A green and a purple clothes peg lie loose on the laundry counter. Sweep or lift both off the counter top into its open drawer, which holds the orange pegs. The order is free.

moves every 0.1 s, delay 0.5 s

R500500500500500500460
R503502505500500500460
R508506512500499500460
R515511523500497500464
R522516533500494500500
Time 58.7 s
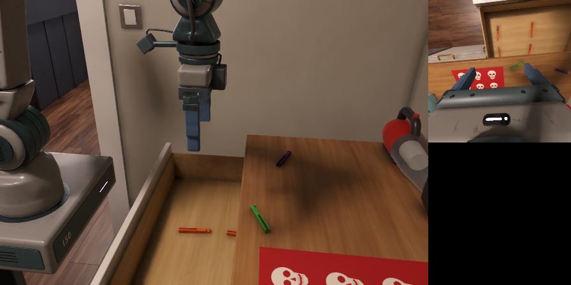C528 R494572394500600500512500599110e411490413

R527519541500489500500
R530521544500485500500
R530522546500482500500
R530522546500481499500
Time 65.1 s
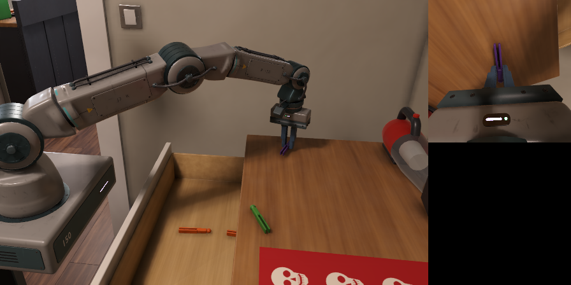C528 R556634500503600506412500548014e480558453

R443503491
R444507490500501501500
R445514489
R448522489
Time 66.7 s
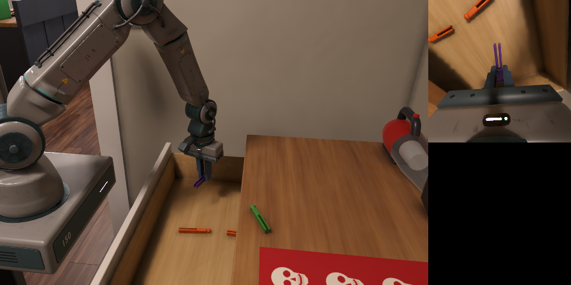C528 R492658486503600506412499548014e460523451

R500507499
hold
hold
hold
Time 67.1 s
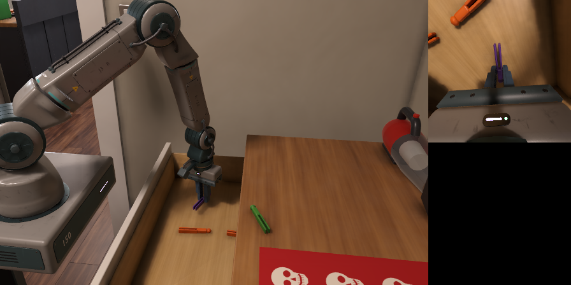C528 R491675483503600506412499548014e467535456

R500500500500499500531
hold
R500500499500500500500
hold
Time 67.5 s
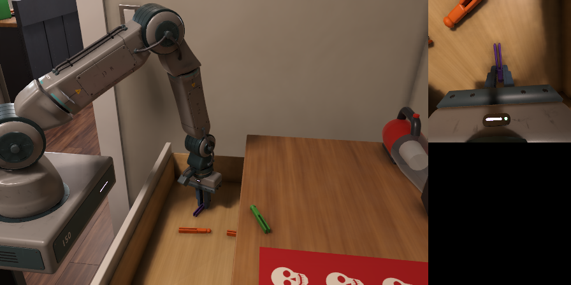C528 R491680483503600506412500548014e468538457

hold
hold
R499491498
R499481494
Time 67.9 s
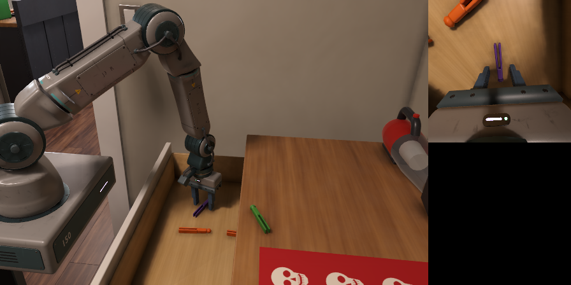C528 R491680483503600506412500547045e468538457

R498467490
R498457486
R498449484500499500500
R498447482500497500500
R500447480499493500500
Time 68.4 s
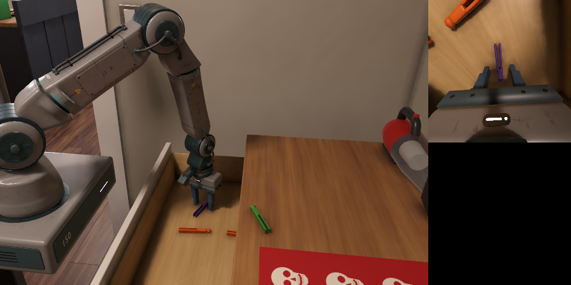C528 R491679482503600506412500548045e468537457

R502448476499488501500
R506451472498485501500e477472462
R511455468498483501500e478477465
R516461465498483500500e483483466
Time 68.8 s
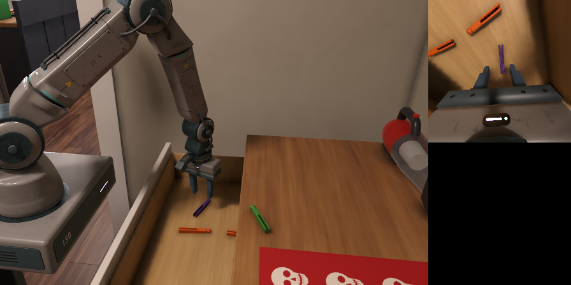C528 R490662477503600506412500547045e462523448

R521466460498483500500e488488467
R525474456498483501500e494494470
R528481455499483501500
R531489454498484500500
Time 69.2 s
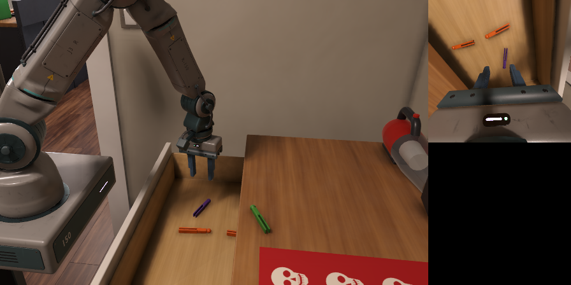C528 R491641467502600505406500534045e452509432

R533495453498483500500
R534499454498483500500
R533503456498484500500
R530506461499488500500
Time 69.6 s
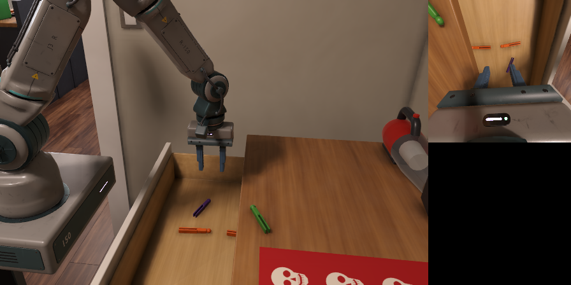C528 R499626451501600503400501510045e446503419

R525508468499492500500
R517510477499495500500
R510510486
R504507494
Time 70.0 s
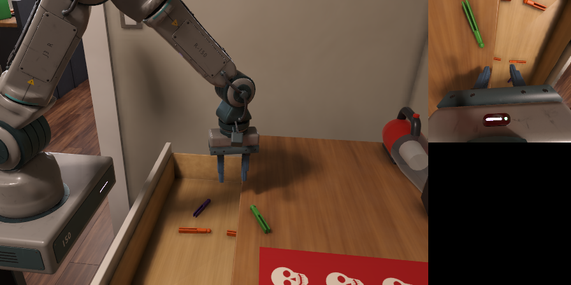C528 R513623433500600501401500485045e450507408

R502503498
hold
hold
R502509500
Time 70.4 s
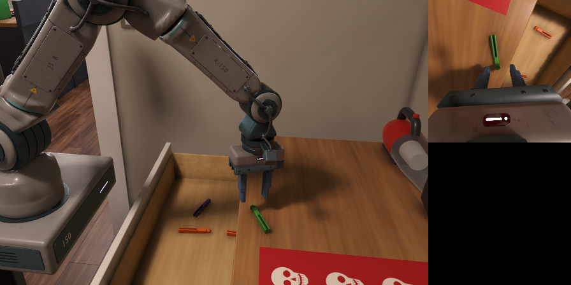C528 R523626419500600500404500472045e457512401

R503519500
R503523500
R502518500
R500510500
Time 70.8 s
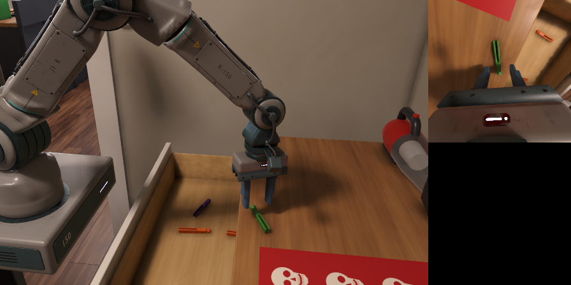C528 R525628418500600500404500472045e458514400

hold
hold
hold
R500500500500500500460
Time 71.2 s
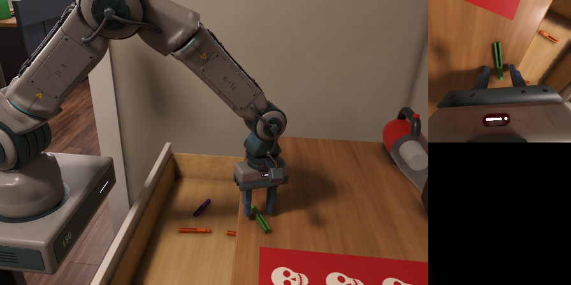C528 R526635418500600500404500472045e462517400

R500500500500500500460
R500500500500500500460
R500500500500500500485
hold
hold
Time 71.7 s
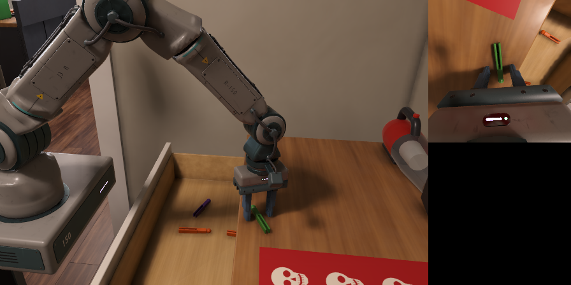C528 R526637418500600500404500472045e463518400

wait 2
R499490500
R497480501
R487471502
R474469503
R459476504
R448487506
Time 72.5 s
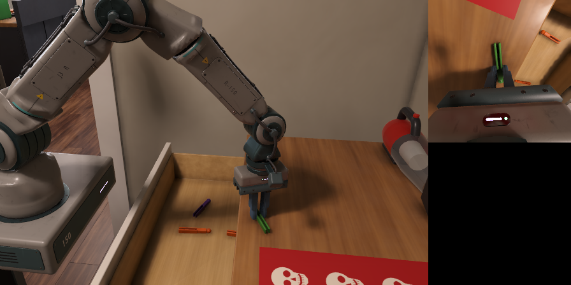C528 R526637418500600500404500472014e463518400

R444503507
R446514507
R453528506
R461539504
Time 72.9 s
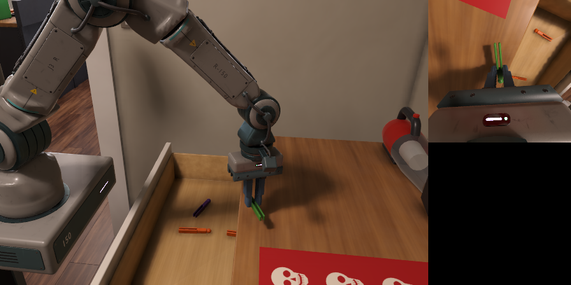C528 R521627418500600500404500472014e455511401

R471549503
R480553503
R487556502
R493557501
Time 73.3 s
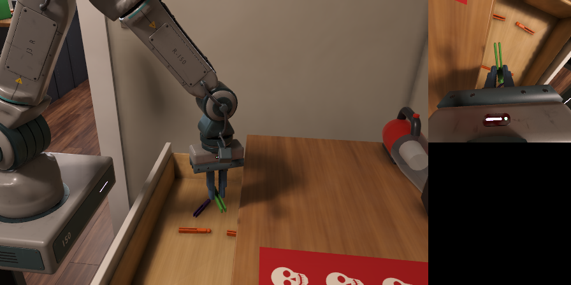C528 R499626421500600500404500472014e442502404

R497554500
R500549500
R500541500
R500533499
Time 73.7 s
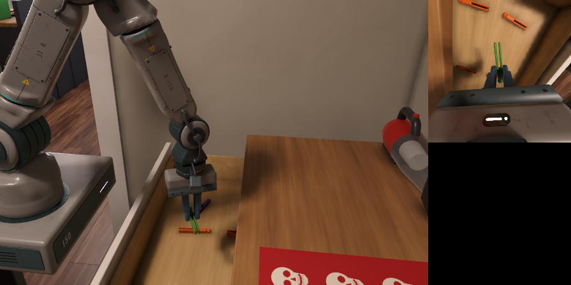C528 R486645422500600500404500472014e451507407

R500524499
R500516500
R500508500
hold
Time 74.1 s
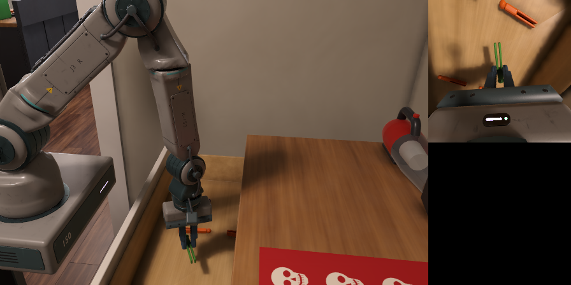C528 R484667422499600500404500472014e468522416

R500500500
hold
R500500500500500500531
R500500500
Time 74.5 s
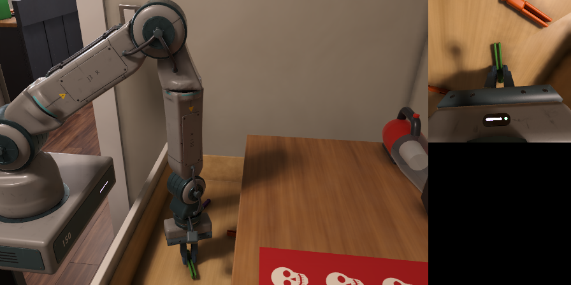C528 R484678422500600500404500472014e475532422

hold
hold
hold
hold
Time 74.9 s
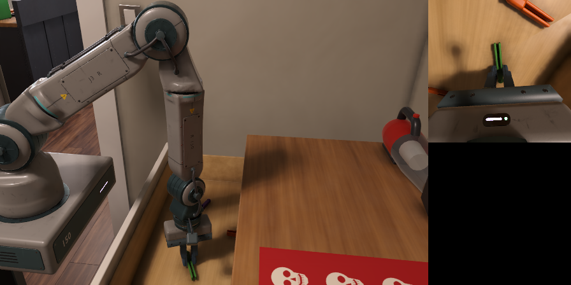C528 R484679422500600500404500472014e476533422

R500492500
R500481500
R500468500
R499458499
R499451500
R500448500e459460474
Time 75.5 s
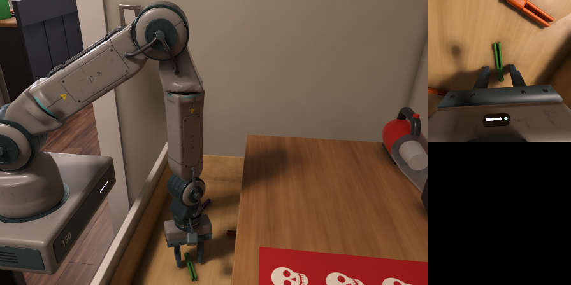C528 R484679422500600500404500472045e476533422

R500447500e456463476
R500446500e454466479
R499447499e454470484
R500449499e455474491
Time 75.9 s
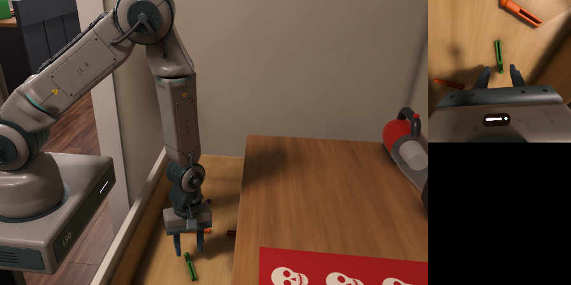C528 R484667422500600500404500472045e468522417

R500455500e460479497
R500462501
R500472501501500500500
R501481500
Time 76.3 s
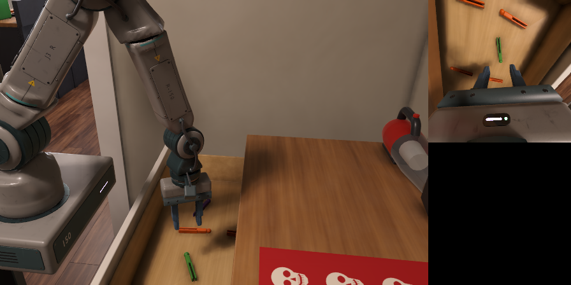C528 R484645422501600500404500472045e450506407

R500491500
R501497500
R500500500
hold
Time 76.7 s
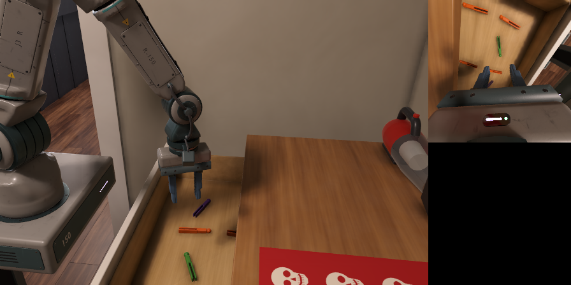C528 R484626422500600499404500472045e433497406

hold
hold
hold
hold
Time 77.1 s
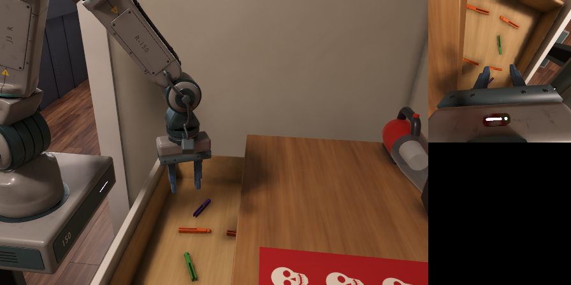C528 R484621422501600500404501472045e429495406

hold
hold
hold
hold
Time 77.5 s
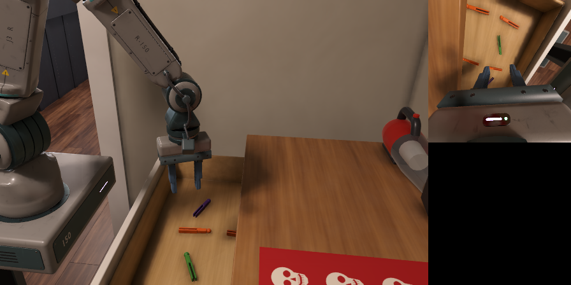C528 R484621422500600500404500472045e429495406

hold
hold
hold
hold
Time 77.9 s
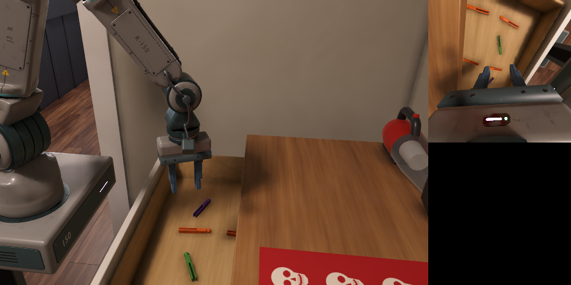C528 R484621422500600500404500472045e429495406

done
